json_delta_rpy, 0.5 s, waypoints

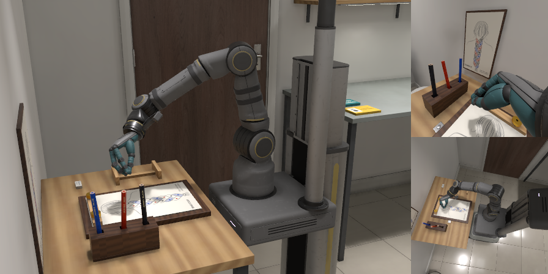R 462 55 143, -4 62 -78, 97 21 12, 0, tips 12 35 104, 18 43 106, 4 42 105. Base. Camera 639 1172 613, -32 -89 -32, -94 34 -1

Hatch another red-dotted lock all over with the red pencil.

{"arm": {"position": {"x": 21.0, "y": 48.6, "z": -28.5}, "rotation": {"roll": -14.5, "pitch": 0.6, "yaw": -7.1}, "grip": 0.32, "thumb": {"thumb_x": 0.2, "thumb_y": -16.3, "thumb_z": 0.4}, "index": {"index_x": -0.7, "index_y": 17.0, "index_z": 0.5}, "middle": {"middle_x": 0.0, "middle_y": 16.3, "middle_z": -0.1}}}
